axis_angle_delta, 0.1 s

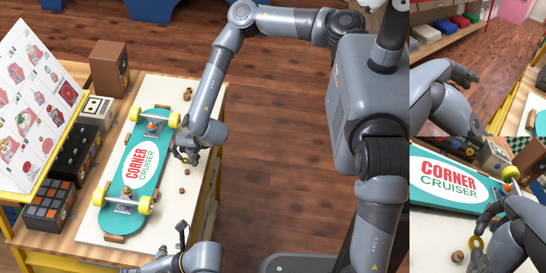R 523 -146 67, 1 0 -100, 77 -64 0, 10, tips 17 27 108, 25 62 109, 6 45 64, -13 42 57. L 590 290 165, 38 -61 -69, -76 -63 14, 96, tips 17 13 122, 29 -106 123, 6 -107 125, -18 -107 121. Camera 410 936 1313, 3 -69 -72, -100 -6 1

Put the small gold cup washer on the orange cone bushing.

right position: 2.5 -3.2 1.8; rotation: 0.00 0.91 -0.42 0.1; gripper: 0.0; thumb: 0.2 0.6 -0.3; index: -0.1 -0.8 -0.4; middle: 0.0 0.0 0.0; ring: 0.0 -0.1 0.1
left position: 0.0 0.0 0.0
